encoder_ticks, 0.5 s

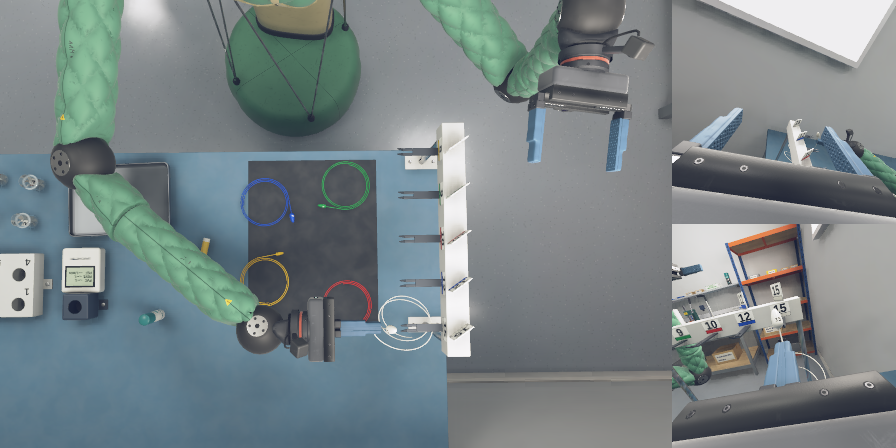R joints 73 8 -70 73 -35 39 -73, 849 339 265, -13 99 0, 99 13 0, 0. L joints 23 45 41 138 -126 86 19, 550 575 476, 100 2 -7, 3 -99 11, 110. Torso joints 607. Camera 725 251 1152, -6 -1 -100, -12 99 0
2881,2136,1251,2876,1646,2491,1219,0,2312,2560,2511,3616,620,3024,2262,110,607

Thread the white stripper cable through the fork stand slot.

2882,2100,1247,2851,1638,2479,1218,0,2312,2560,2510,3616,619,3024,2262,110,607
